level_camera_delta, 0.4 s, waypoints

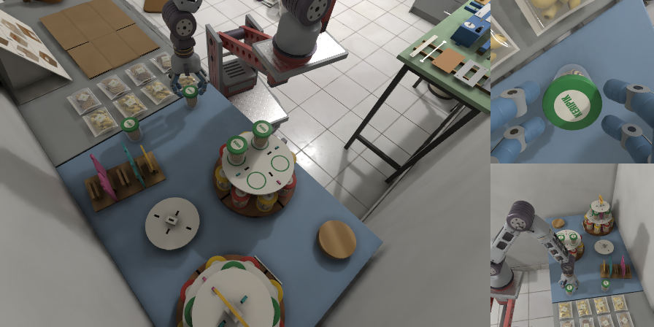R -153 681 685, 0 100 -1, 98 0 19, 54, tips 19 -35 146, 18 35 146, -18 35 146, -18 -35 146. Base. Camera 1543, 6 87 49, 100 -7 0

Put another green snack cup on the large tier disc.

R500508500500500500493t500504500i500496500m500495500r500505500 B500500500
